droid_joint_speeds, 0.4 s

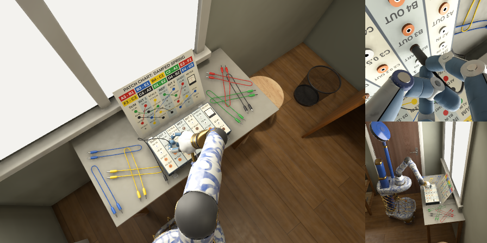R joints 30 33 -20 105 61 64 -131, 495 -209 85, 47 46 -75, 53 53 66, 14, tips 0 28 102, 5 5 142, -8 5 144. Torso joints 415. Base. Camera 264 -94 995, 30 -22 -93, -58 -82 1

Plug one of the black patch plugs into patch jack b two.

[0.00, 0.01, 0.00, -0.01, 0.00, 0.00, -0.01, 0.84, 0.000, 0.000, 0.000, 0.000, 0.000, 0.000, 0.000, 0.000, 0.000, -0.001, 0.000, 0.000, 0.000]
